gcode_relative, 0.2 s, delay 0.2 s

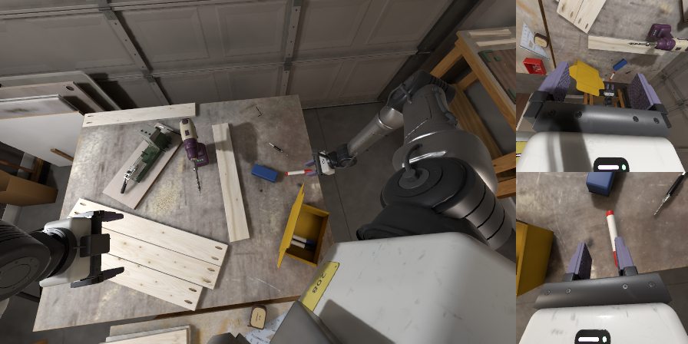R 221 -464 965, 51 45 -74, 66 -75 0, 40. L 435 128 1390, 1 -16 -99, 74 -66 11, 94. Base. Head -52 69. Camera 194 -44 1818, 22 -29 -93, -79 -62 0

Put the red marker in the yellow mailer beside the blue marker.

T1 G91 G1 X4.1 Y-0.6 Z-3.5 A0.1 B0.1 C0.5 S39.7
